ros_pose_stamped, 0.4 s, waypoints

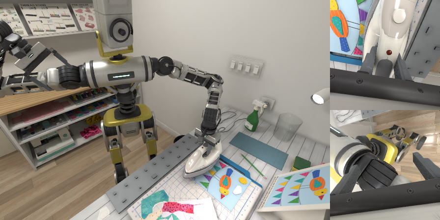R 127 -241 1264, -9 55 -83, 48 -71 -51, 110. L 355 336 888, 1 0 -100, -90 -44 0, 34. Base. Camera 832 -7 1489, -81 24 -54, 29 96 -2
right_pose: {position: {x: 0.1274, y: -0.2413, z: 1.2637}, orientation: {x: -0.925, y: -0.249, z: -0.031, w: 0.286}}
right_gripper: {position: 0.1100}
left_pose: {position: {x: 0.3549, y: 0.3364, z: 0.8882}, orientation: {x: -0.847, y: 0.531, z: -0.002, w: 0.001}}
left_gripper: {position: 0.0339}
base: {forward: 0.0000, left: 0.0000, turn_left: 0.000}

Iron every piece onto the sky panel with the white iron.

right_pose: {position: {x: 0.1268, y: -0.2415, z: 1.2634}, orientation: {x: -0.925, y: -0.249, z: -0.031, w: 0.287}}
left_pose: {position: {x: 0.3538, y: 0.3355, z: 0.8679}, orientation: {x: -0.847, y: 0.531, z: -0.001, w: 0.001}}
left_gripper: {position: 0.0235}
